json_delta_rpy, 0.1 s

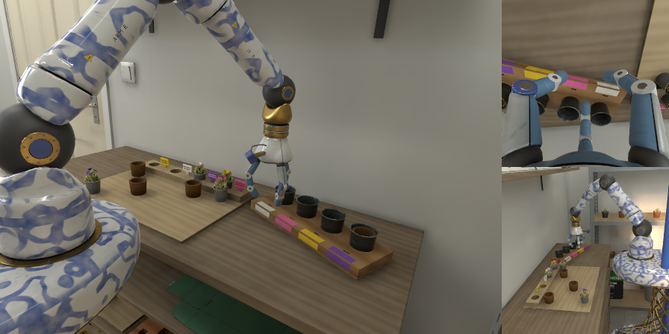R 493 -189 108, 0 -1 -100, 61 79 -1, 62, tips 0 -39 147, 34 19 146, -34 20 147. Base. Camera -167 -523 435, 81 49 -33, 53 -84 5

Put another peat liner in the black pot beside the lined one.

{"arm": {"position": {"x": -3.3, "y": 22.9, "z": -0.2}}}
